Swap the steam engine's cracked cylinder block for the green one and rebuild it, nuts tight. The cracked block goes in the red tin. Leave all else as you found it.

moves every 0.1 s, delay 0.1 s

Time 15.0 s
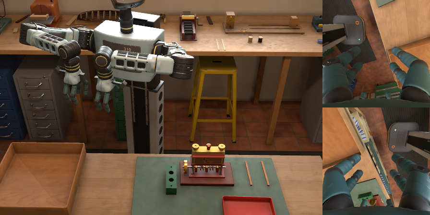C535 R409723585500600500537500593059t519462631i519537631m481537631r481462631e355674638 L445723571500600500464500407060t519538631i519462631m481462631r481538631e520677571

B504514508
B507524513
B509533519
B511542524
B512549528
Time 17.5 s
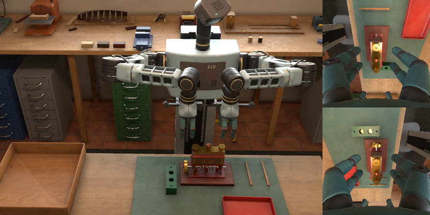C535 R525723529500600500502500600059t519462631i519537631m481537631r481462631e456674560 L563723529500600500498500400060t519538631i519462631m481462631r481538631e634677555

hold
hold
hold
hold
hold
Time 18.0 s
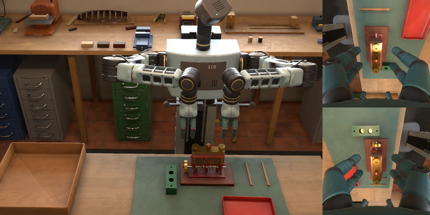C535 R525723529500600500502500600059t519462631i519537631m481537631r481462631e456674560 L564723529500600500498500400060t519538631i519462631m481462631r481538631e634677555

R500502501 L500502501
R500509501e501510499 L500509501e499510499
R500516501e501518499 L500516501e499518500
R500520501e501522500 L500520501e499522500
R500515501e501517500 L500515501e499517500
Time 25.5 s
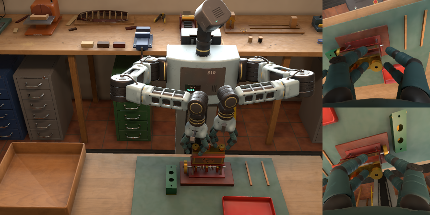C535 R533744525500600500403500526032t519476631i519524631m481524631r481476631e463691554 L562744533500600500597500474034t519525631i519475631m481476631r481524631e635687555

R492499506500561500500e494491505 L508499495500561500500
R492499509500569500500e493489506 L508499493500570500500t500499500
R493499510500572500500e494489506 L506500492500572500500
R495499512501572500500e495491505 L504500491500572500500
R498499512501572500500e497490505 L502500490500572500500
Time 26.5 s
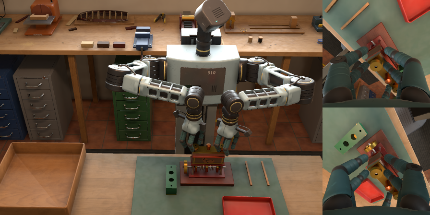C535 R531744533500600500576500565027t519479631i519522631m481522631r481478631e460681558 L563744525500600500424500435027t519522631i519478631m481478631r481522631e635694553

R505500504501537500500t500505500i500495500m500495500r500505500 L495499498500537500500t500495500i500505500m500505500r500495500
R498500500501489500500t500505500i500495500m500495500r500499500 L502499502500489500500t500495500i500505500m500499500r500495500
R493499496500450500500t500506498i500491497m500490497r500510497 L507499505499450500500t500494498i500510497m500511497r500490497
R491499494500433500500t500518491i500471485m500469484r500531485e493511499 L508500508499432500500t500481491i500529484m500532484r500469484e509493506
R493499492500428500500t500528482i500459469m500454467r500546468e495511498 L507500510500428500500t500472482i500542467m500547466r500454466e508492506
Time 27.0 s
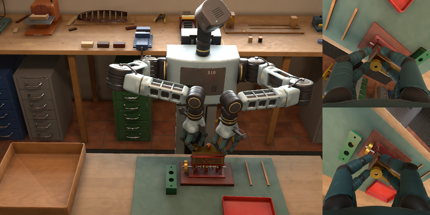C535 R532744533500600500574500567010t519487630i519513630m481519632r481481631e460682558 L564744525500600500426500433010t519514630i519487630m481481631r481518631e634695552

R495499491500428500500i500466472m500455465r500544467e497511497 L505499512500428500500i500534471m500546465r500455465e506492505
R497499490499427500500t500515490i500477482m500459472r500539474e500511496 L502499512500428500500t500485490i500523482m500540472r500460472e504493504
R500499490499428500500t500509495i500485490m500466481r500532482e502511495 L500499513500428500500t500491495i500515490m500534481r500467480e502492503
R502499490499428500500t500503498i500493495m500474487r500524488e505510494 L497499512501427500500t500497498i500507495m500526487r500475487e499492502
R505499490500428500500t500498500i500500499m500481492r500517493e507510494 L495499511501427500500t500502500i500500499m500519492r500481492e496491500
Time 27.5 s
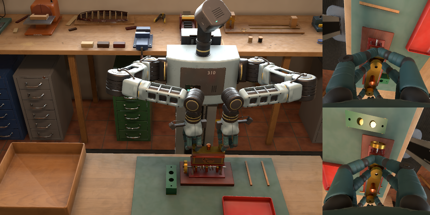C535 R530744527500600500462500593000t519493626i519503625m481518631r481483630e459687556 L565744530500600500538500407000t519508626i519497625m481482631r481517631e637690555

R507499492500428500500t500496502i500504501m500484494r500514495e508509494 L492499510500428500500t500504502i500496501m500515494r500484494
R508499494500429499500t500490503i500512504m500494497r500505498e509508494 L491499508500430500500t500510503i500487504m500506497r500494497
R504499497499463499500t500485504i500520505m500503499r500496500 L495499504500463500500t500515504i500480506m500497500r500503500
R498499501499511500500t500486503i500519505m500505500r500494501 L502499500500511500500t500513503i500481505m500495500r500505500
R493500506499550500500t500492502i500512503m500505500r500494501 L506499497500550501500m500495501r500505500
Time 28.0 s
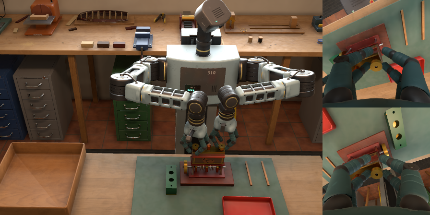C535 R532744525500600500411500545026t519478631i519520630m481521631r481480631e462690554 L563744533501600500589499455026t519523630i519480630m481479631r481521631e635687555

R492500509500568500500 L508500494500567501500i500495501
R494500511500572500500m500501500r500498500 L507500492500572500500t500500501m500498500
R496499512500572500500t500501500 L504500491500572499500t500499500
R498499512500572500500i500499500e498488505 L502500490500572499500e497506497
R500499512500572500500e499487505 L499499490500572500500
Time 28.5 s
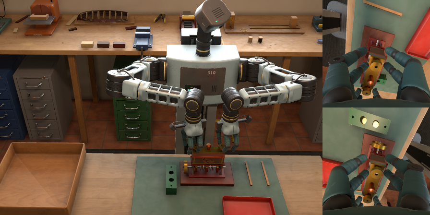C535 R530744529500600499497501600034t519475631i519525631m481524631r481476631e459686557 L565744529500600500503500400033t519524631i519475631m481476631r481524631e637692554

R503500512501572500500e502487504 L497499490500573500500i500501500r500499500
R505499511501572500500t500503500i500498500m500498500r500502500 L494499491499573500500t500498500m500502500r500498500
R508500510500572500500t500506500i500495500m500495500r500505500 L492500493499572500500t500495500i500510500m500505500r500495500
R509500508500572500500 L491500495499571501500
R508499506500555499500t500506500i500495500m500496500r500505500 L493500497500554500500t500495500i500504500m500505500r500496500
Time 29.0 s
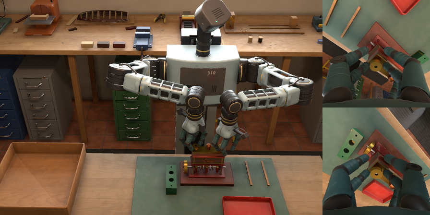C535 R532744533499600500589501546024t519480631i519521631m481520631r481479631e461680558 L563744525500600500412500453023t519520631i519482631m481479631r481521631e634695552

R504499503500531499500t500505500i500495500m500496500r500505500 L496500499500530500500t500495500i500504500m500499500r500496500
Ri500495500m500495500r500501500 L498499500499511500500t500495500r500498500
Rt500506498i500492498m500491498r500510497 Lt500494497i500511496m500512496r500489496
Rt500515492i500477489m500475488r500526488 Lt500482491i500529484m500533484r500469484
Rt500523487i500467479m500463478r500538478 Lt500473482i500541468m500546468r500456468
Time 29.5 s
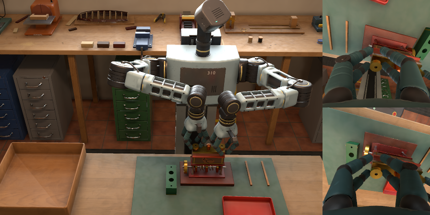C535 R534744534500600500598500521003t519490629i519509629m481518631r481481631e462679558 L562744524500600500402500479000t519510628i519494627m481482630r481518630e633696551

Rt500515491i500477485m500467481r500534481 Lt500478485i500533473m500545467r500456467
Rt500507496i500487492m500472486r500529485 Lt500483489i500525480m500541471r500459471
R498499501500491500500t500501500i500497498m500481492r500520492 L501499502500491500500t500489494i500517488m500535480r500466480
R495499499500468500500t500495502i500506502m500491496r500510496 L504499503500468500500t500495497i500510493m500527486r500473486
R492499497500446500500t500491504i500512504m500497499r500504499 L507499505500446500500t500501500i500501498m500518492r500482492e507495504
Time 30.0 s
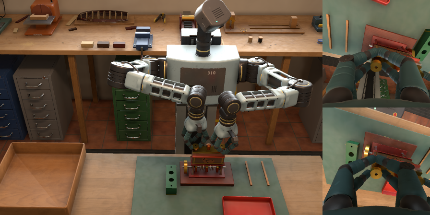C535 R533744534500600500594500534000t519492627i519506626m481518631r481482631e461680558 L562744524500600500406500466000t519508626i519498625m481483630r481517630e633695552

R491499495500432500500t500492503 L508499508500433500500t500507503i500492503m500509497r500492497e510493506
R492499493499429500500t500502499i500497499m500485495r500515495 L507499510500428500500t500510504i500486505m500503499r500498499e509492506
R494500491499428500500t500517491i500477487m500469484r500531484 L505499512501428500500t500506502i500493503m500509497r500492497e507493505
R497500490499428500500t500527483i500463472m500456469r500544468 L503499512500427500500t500486492i500519488m500532483r500468483e505493504
R499500490500427500500t500522485i500469474m500455466r500545466 L500500512500428500500t500469479i500540465m500548462r500452462e503493503
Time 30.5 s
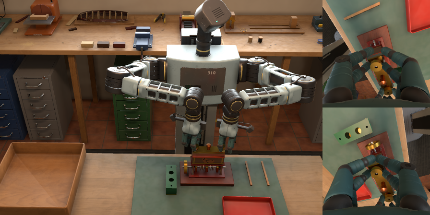C535 R530744530500600500526500597000t519494626i519505625m481518631r481483631e458685557 L565744528500600500474500403012t519516630i519489628m481482630r481518630e636693554

R501500490499427500500t500515491i500477483m500459473r500540473 L498499512500428500500t500467475i500541456m500552449r500448449e500492502
R504499490499428500500t500509495i500485490m500466481r500533481 L495499511501428501500t500477483i500531469m500549455r500451455e497492501
R506499492499428500500t500506496i500488492m500469483r500530483 L493499510501427500500t500480486i500527475m500547460r500453460
R508500493499428500500t500498500i500499499m500480491r500519491 L491499508500427500500t500492495i500512491m500535479r500466479
R506500496499446500500t500486504i500515505m500497498r500502498 L492499506500446500500t500510504i500487505m500509496r500491496
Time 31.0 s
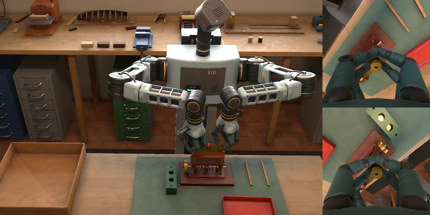C535 R532744526500600500418500557000t519492626i519504624m481518631r481483631e461690554 L563744533500600500583500444000t519509625i519499622m481483630r481517630e636688555

R500500500499492500500t500480505i500523506m500505500r500494500e501498500 L498499501500492500500t500520506i500472509m500494501r500506501
R495499504499536500500i500521506m500506501r500493501 L505499497500536500500m500493501r500507501
R492499507500563500500t500492502i500512503r500493501 L508500494500563500500t500511503i500482505m500493501r500506501
R493499509500571500500r500497500 L507500493500571500500i500493501
R495500512500572500500t500501500i500501500m500501500r500499500 L505500492500572500500t500499500i500499500m500499500r500501500
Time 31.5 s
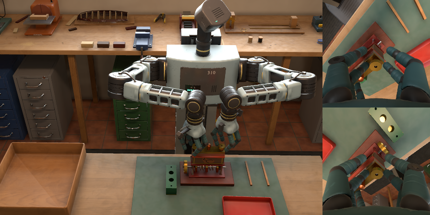C535 R531744527500600500447500585036t519474631i519525631m481524631r481476631e460688555 L564744531500600500553500415038t519528631i519474631m481476631r481524631e637690555

R497500512500572500500r500501500e496489506 L503500491500572500500t500498500e499507497
R499499513500572500500t500502500i500499500 L500499490500572500500i500501501e497505497
R502499512500572500500 L498499490500572500500t500498500i500502500
R504499511500572500500 L495499491499572500500
R507500510500572499500t500508500i500492500m500494500r500505500 L493500492499573500500t500491500i500508500m500505500r500495500
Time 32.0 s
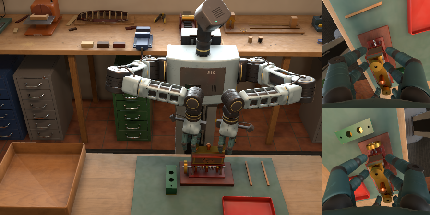C535 R531744532500600499553501585033t519476631i519525631m481524631r481477631e459683558 L564744526500600501448501415034t519525631i519475631m481476631r481524631e636693553

R509500509500572499500t500505500i500490500 L491500493499572500500t500495500i500510500
R507500506501554499500t500505500i500495500r500505500 L493500497500554500500t500495500i500506500m500505500r500495500
R500499502501509500500t500505500i500495500m500494500r500499500 L499499501500508500500t500495500i500505500m500505500r500495500
R494499498500464500500t500508497i500489496m500487495r500513496 L505499504499464500500t500497500i500501500m500501500r500497500e506495504
R492499495500437500500t500522489i500468482m500467481r500534482e494510499 L508499507499437500500t500492496i500513495m500514495r500486495e509493506
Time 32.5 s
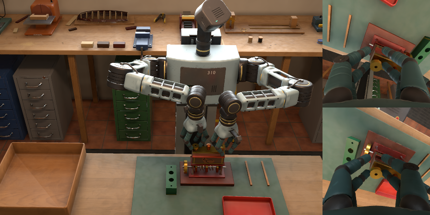C535 R533744533500600500590500544017t519484631i519516631m481519632r481480631e461681558 L563744525500600500410500456018t519517631i519483631m481480632r481519631e633695552

R492499493500429500500t500531480i500457465m500453463r500548464 L507499509500429500500t500481490i500530484m500532483r500469483e509493506
R494499491500428500500t500523485i500467472r500546465 L505499511500428500500t500473484i500539472m500543470r500457470e507493505
R496499490499428500500t500516490i500476481m500459471r500541472 L503499512500428500500t500481489i500529479m500542472r500459472
R499499489499428500500t500510494i500484489m500465479r500534480 L500499513500428500500t500487493i500520486m500537478r500464478
R501499489499428500500t500504497i500492494m500473486r500526487 L498499512500427500500t500493496i500511492m500529485r500471485
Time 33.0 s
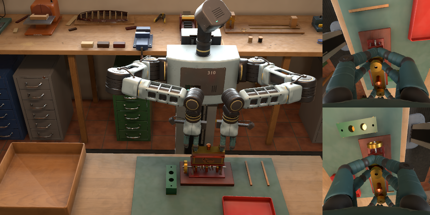C535 R530744529500600500493500600000t519493626i519503625m481517631r481483631e459687557 L565744529500600499507499400000t519507627i519498625m481482631r481517631e637692554

R504499490499428500500t500498500i500501499m500482492r500517493 L495499512501427500500t500499499i500503498m500520491r500480491
R506499491499428500500t500496501i500504500m500484493r500515494 L493499510501428500500t500502500i500500499m500517493r500483493
R508499493500428500500t500492503i500510503m500491496r500508497e509506494 L491499508500428500500t500507502i500492502m500510496r500490496e494489500
R506499496500446500500t500486504i500517506m500500499r500499500 L493499506500446500500t500513504i500483505m500500499r500500499e494490500
R500499500500492499500t500486504i500519506m500505500r500494501 L498499502500492501500t500515504i500479505m500495500r500505500
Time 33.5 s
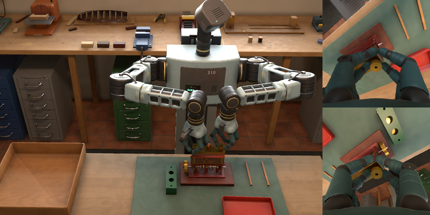C535 R533744525499600500409499542012t519484629i519512627m481519631r481482631e462690554 L563744533501600500591499458008t519515629i519490627m481481631r481519631e635688555

R494499504499536499500m500505500r500494500 L505499498500536501500i500484504m500495500r500505500
R492500507499563500500r500495500 L508499494500563500500t500505501m500495501r500505501
R493500510500571500500t500499500i500502500m500502500r500498500 L507500492500571500500t500501500i500497501m500498500r500502500
R495499512500572500500t500501500e495490505 L505500491500572500500
R497499512500572500500e497488505 L503500491500572500500t500499500
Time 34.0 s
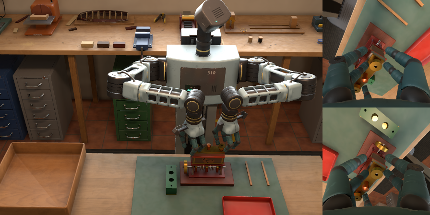C535 R530744528500600500467500594034t519475631i519525631m481524631r481476631e459688556 L565744530500600501533501406034t519525631i519475631m481476631r481524631e637691555

R499499512501572500500m500499500e499487505 L500499490499572500500i500501500
R502500512501572500500 L498499490499572500500t500499500
R505500512501572500500t500501500i500499500 L495500491499572500500
R507500510500572500500t500506500i500491500m500495500r500505500 L493500492499572500500t500495500i500509500m500504500r500496500e492504495
R509499508500572500500i500490500 L491500494499572500500i500510500m500509500e491503495
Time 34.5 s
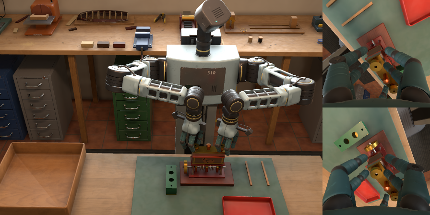C535 R531744532500600500570500571029t519477631i519523631m481523631r481477631e460682558 L564744525500600500430500429030t519523631i519477631m481477631r481523631e635695553

R508499506500563500500t500506500i500496500m500495500r500505500 L492499496500563500500t500495500i500505500m500504500r500496500
R505499504500540500500t500505500i500496500m500495500r500501500 L494499498500540500500t500495500i500504500m500499500r500496500
R502500503500518500500t500504500m500495500r500499500 L497499500500518500500t500495500r500496500
Rt500507497i500489496m500489496r500512496 Lt500498499i500504499m500505499r500496499
Rt500517491i500474486m500472486r500530486 Lt500487494i500521490m500524491r500478491
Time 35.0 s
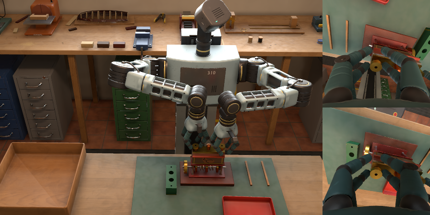C535 R534744534499600500598501521012t519486631i519514630m481518631r481480631e462679558 L561744524500600501402500479014t519515631i519485631m481479631r481519631e632695551

Rt500524485i500464475m500461474r500541474 Lt500476487i500537476m500540477r500462477
R498499500500491499500t500517490i500475483m500464478r500537478 L501500502499491500500t500473483i500539468m500545467r500456467
R495499499500468499500t500509495i500485490m500470483r500531483 L505499503499468500500t500482488i500527478m500542471r500459471
R492499497500446500500t500503499i500493497m500478490r500523490 L507499505500446500500t500488493i500519486m500535479r500465479
R491499494500433500500t500497501i500502501m500487495r500513495 L508499508500433500500t500494496i500511492m500528486r500473486
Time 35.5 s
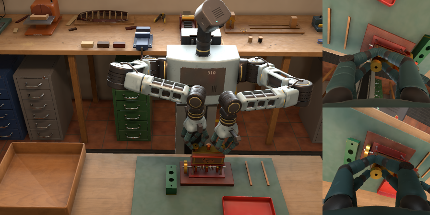C535 R532744533500600500586500551000t519493627i519503625m481517631r481482631e460682558 L563744525500600500414500449000t519508627i519498625m481483630r481517630e634695552

R492499492499429500500t500491503i500512504m500497499r500503499e495511498 L507499510500429500500t500500499i500502498m500519492r500482492e508493505
R494499491499428500500 L505499511500428500500t500506502i500493502m500510497r500491497e507492505
R497499490499428500500t500497502i500505502m500492498r500508498 L503499512500428500500t500510503i500487504m500503499r500498499e506491505
R499500490500428500500t500514494i500481490m500472486r500528487 L500500512500428500500t500508503
R501500490500428500500t500529482i500461470m500454466r500545467 L498500512501427500500t500493497i500509495m500521491r500479491
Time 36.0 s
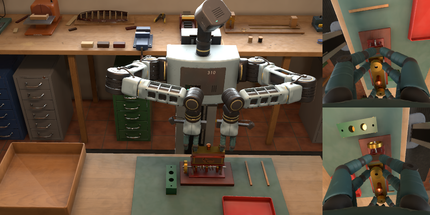C535 R530744529500600500493500600004t519488629i519509627m481518631r481483631e459687557 L565744529500600499507499400013t519517629i519488628m481481631r481519631e637691555

R504499491499428500500t500532475i500458458m500448451r500551452 L495500512501427500500t500474486i500534476m500542472r500459473
R506499492499427500500t500525480i500467465m500450455r500549456 L493499510500428500500t500474485i500535474m500543470r500458471
R508499493499427500500t500512492i500481485m500463476r500536477 L491499509500428500500t500492495i500513491m500530484r500471484
R507499496499446500500t500491503i500509503m500489496r500509496 L492499506500446500500t500509503i500488504m500507497r500494497e495490500
R501499500500492500500t500480505i500525507m500505500r500494500e501498500 L498499501500492500500t500518506i500475508m500494501r500506501
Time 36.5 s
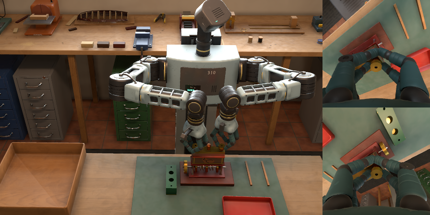C535 R532744525500600500412499548000t519492626i519502623m481518631r481483630e461691554 L563744533500600500587500452000t519509626i519498623m481482630r481517630e636689555

R494499504500537499500t500481505i500525507m500506500r500492501 L504499497500536500500t500517505i500475507m500493501r500507501
R492500507500563499500t500488503i500518505m500506500r500492501 L508499494500563500500i500483505m500493501r500506501
R492500510500571500500r500495501 L508500493500570500500t500503500m500496500
R495499512500572500500t500501500i500502501m500501500r500499500 L505500492500572500500i500498501m500499500r500501500
R497499512500572500500t500501500e497489505 L503500491500572500500t500499500i500501500m500501500
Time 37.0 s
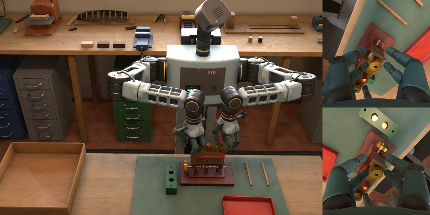C535 R530744528500600500467500595036t519474631i519526631m481525631r481475631e459688556 L565744530500600500533500406036t519526631i519474631m481475631r481524631e637691555

R500499512500572500500i500499500m500499500e499487505 L500499490500572500500t500499500i500501500r500499500
R502500512501572500500t500501500r500501500 L498500490500572500500t500499500
R504500512501572500500 L495500491499572500500t500499500i500501500
R507500510501572500500t500509500i500492500m500495500r500505500 L493500492499573500500t500491500i500509500m500505500r500495500e492504495
R509499509500572500500t500510500i500490500r500505500 L491499494499573500500t500490500i500510500r500495500
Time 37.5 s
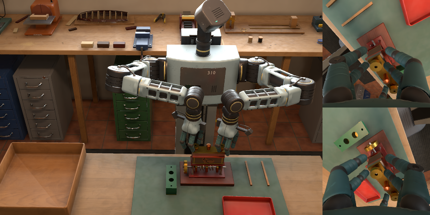C535 R531744532500600500570500571031t519477631i519524631m481523631r481477631e459683558 L564744525500600500430500429030t519523631i519477631m481477631r481523631e635695553

R507499506500554500500t500505500i500493500r500505500 L493499497500554500500t500495500i500505500m500505500r500495500
R500499502500508500500t500504500i500495500m500495500r500501500 L499499500500508500500t500496500i500505500m500505500r500495500
R494500498500464500500i500497500 L505500504499463500500i500503499m500503499r500497499
R492500495500437500500t500501500i500499500m500499500r500501500 L508500507499437500500t500488495i500518492m500519492r500482492
R492499493500429500500t500506498i500491497m500490497r500511497e495511498 L507500510500429500500t500478489i500532481m500534481r500466481
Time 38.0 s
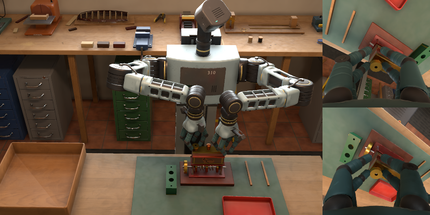C535 R531744533500600500573500568015t519485631i519516631m481519631r481479631e459683558 L564744525500600500427500432009t519513630i519488630m481481631r481518631e635695553

R494499491500428500500t500513493i500480490m500478490r500524490 L505499511500428500500t500477486i500534477m500539476r500462476
R496499490500428500500t500520489i500470483m500467482r500534482 L503499512500428500500t500486492i500521486m500535480r500465480e505490505
R499500490500428500500t500514492i500479487m500470484r500530484 L500499513500428500500t500493496i500512493m500527487r500474487
R501499490499428500500t500506497i500490494m500476489r500523489 L498499512500428500500t500500499i500503498m500518493r500482493
R504499491499428500500t500499501i500500499m500486495r500514495 L495499511501427500500t500506502i500493502m500508497r500492497
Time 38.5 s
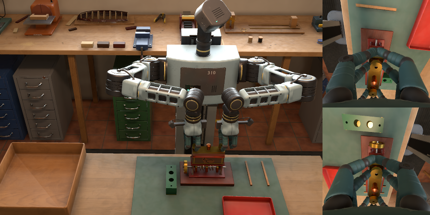C535 R530744528500600501471499596000t519493627i519504626m481518631r481483631e459688556 L565744530500600499529499404000t519508627i519496626m481482631r481518631e637691555

R506499492499428500500t500496501i500503501m500489496r500511496 L493499510501427500500t500507502i500491503m500506498r500495498
R508499493499428500500t500492503i500509503m500494498r500505498e510506494 L491499509500428500500t500510503i500488504m500502499r500498499
R506500496500446500500t500487503i500515504m500501499r500498500 L493499506500447500500t500512503i500485504m500498500r500503500
R501500500500492500500t500486503i500517504m500505500r500495500 L499499501500492500500t500511502i500486503m500496500r500505500
R495500504500536499500r500494500 L505500497500536500500m500495500
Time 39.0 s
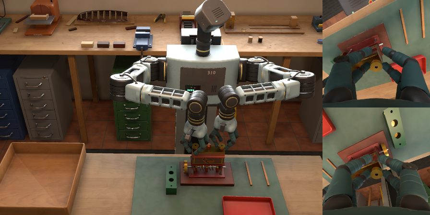C535 R533744525499600500409499542021t519480631i519517630m481521631r481480631e462691554 L562744533501600500591499458026t519522631i519480631m481479631r481521631e635688555

R492499508499563499500m500504500 L508500495500562500500t500503500e505506501
R492499510499570500500t500499500m500502500r500498500 L507499493500570500500i500499500m500498500
R494499512500572500500e495488506 L505499492500572500500t500499500
R497500512501572500500t500501500 L502500490500573500500
R500500512501572500500 L500500489500573500500
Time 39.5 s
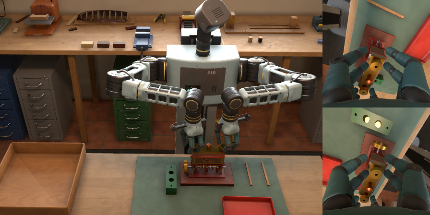C535 R530744529500600499489501599032t519476631i519524631m481524631r481476631e458687557 L565744529500600500511500401032t519524631i519476631m481476631r481524631e637692554

R502499512501572500500 L498500490500572500500
R505499511500572500500 L495499491499572500500
R507499510500572500500t500505500i500495500m500495500r500504500 L493499493499572500500t500495500i500505500m500505500r500496500
R509500509500572500500e509485502 L491499494499572500500
R508499506500563500500t500506500i500495500r500504500e509488501 L492500496500563500500t500495500i500505500r500496500
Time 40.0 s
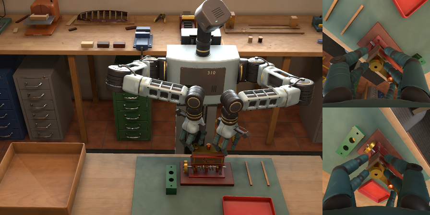C535 R532744533500600500584500554025t519480631i519521631m481521631r481478631e460682558 L563744525500600500416500446026t519521631i519479631m481479631r481521631e634695552

R505499504501541500500t500505500i500495500m500496500r500504500e506492501 L494500498500540500500t500495500i500505500m500500501r500496500
Rt500504500i500495500m500496500r500505500 Lt500495500i500505500m500499500r500496500
Rt500502499i500497499m500497499r500503499 Lt500499500i500502500m500501500r500500501
R500500501t500512495i500483493m500481493r500519493 Lt500493497i500511496m500514495r500488496
Rt500521489i500470482m500467482r500533482 Lt500483491i500526486m500530485r500472486
